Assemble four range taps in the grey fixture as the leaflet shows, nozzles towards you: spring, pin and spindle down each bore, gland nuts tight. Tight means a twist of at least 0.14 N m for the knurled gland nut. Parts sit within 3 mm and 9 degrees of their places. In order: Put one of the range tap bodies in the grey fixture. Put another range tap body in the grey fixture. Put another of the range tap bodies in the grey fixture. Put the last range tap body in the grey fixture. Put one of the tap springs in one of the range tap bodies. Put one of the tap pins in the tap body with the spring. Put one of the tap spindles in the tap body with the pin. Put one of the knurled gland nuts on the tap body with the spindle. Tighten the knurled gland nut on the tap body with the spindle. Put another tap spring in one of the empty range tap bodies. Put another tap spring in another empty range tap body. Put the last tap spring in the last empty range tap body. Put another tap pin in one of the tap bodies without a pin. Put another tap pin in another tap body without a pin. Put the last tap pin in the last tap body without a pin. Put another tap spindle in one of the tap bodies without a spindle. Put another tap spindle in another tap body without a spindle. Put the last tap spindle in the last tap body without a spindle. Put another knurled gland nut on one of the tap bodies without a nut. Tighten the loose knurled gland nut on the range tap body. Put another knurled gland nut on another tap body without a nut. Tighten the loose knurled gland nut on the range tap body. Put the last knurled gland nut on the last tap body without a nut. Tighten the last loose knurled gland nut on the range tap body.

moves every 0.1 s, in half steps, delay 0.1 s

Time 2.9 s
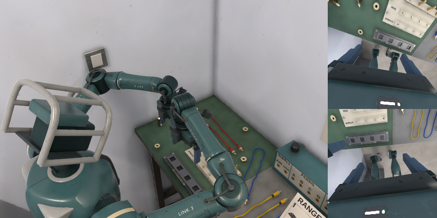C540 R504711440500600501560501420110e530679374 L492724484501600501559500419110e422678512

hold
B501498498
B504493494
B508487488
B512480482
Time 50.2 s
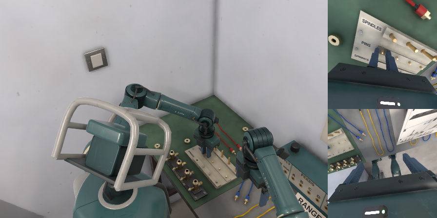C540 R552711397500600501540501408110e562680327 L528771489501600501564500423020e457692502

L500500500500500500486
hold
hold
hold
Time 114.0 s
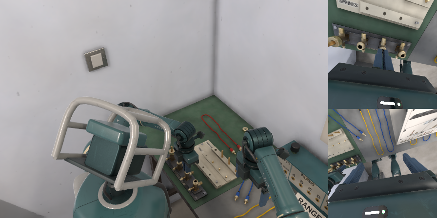C540 R552711397500600501540501408110e562680327 L504758458500600501548500412005e444713501

L500500500500500500515
L500500500500500500509
hold
hold
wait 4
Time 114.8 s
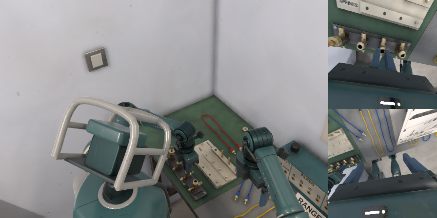C540 R552711397500600501540501408110e562680327 L504758458500600501548500412014e444713501

hold
hold
L506492499500500500506
L518480496
L543480490
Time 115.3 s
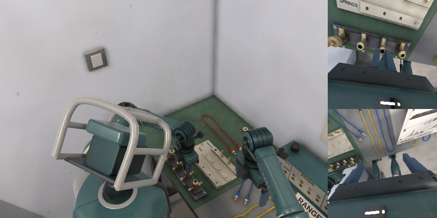C540 R552711397500600501540501408110e562680327 L505757458500600501548500412017e445713501

L570494484
L586508479
L588516478e583510474
L582524480e571500477
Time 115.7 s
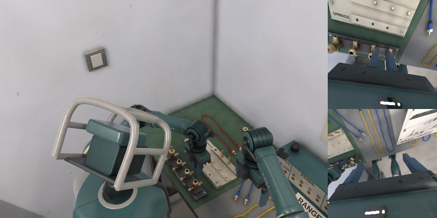C540 R552711397500600501540501408110e562680327 L518755455500600500548500412020e459717498

L572534483e557502478
L552538489
L529536494
L512526497
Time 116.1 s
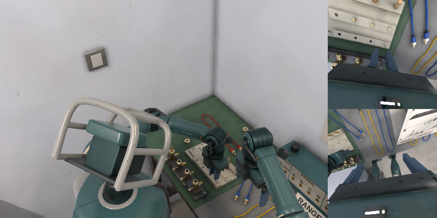C540 R552711397500600501540501408110e562680327 L532762451500600501548501412020e472718493

hold
hold
hold
L500510500
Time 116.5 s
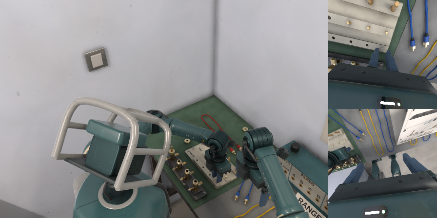C540 R552711397500600501540501408110e562680327 L534765451500600501548500412020e472719492

L500518500
L500522500
L500520500
L500516500
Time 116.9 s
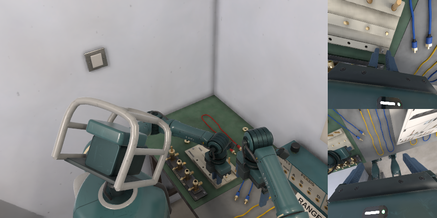C540 R552711397500600501540501408110e562680327 L534769451500600501548500412020e472720492

L500510500
hold
hold
L500500500499500498480
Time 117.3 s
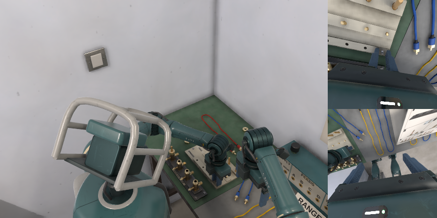C540 R552711397500600501540501408110e562680327 L534770451500600500548500412020e472721492

hold
hold
hold
hold
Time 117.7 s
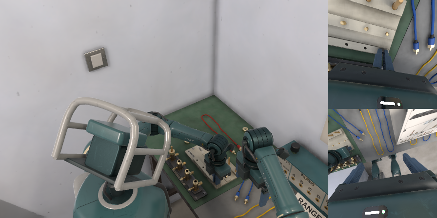C540 R552711397500600501540501408110e562680327 L534771451501600500548499412005e471721492

hold
L500498500
L498486501
L496470500
L482456495
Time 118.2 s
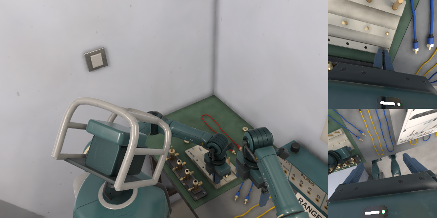C540 R552711397500600501540501408110e562680327 L534769451501600500548500412005e471721492

L466446488501500502500
L444444483
L431446480e472474520
L425456478e469466522
